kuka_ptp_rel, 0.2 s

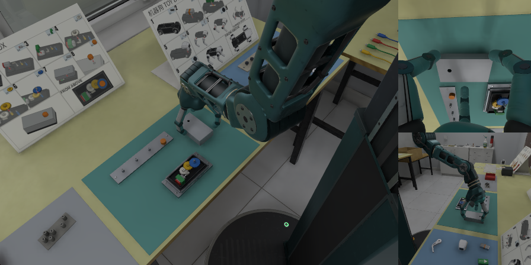R joints 58 5 66 -20 -34 -150, 256 -325 42, 0 0 -100, -25 97 0, 93, tips 0 -54 152, 47 27 153, -47 27 152. Torso joints 834. Base. Camera 197 265 745, 6 -61 -79, -100 -1 -7

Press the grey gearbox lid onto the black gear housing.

PTP_REL {A1 0.01, A2 1.02, A3 -3.83, A4 -1.55, A5 2.65, A6 1.82}
GRIP(92.7)
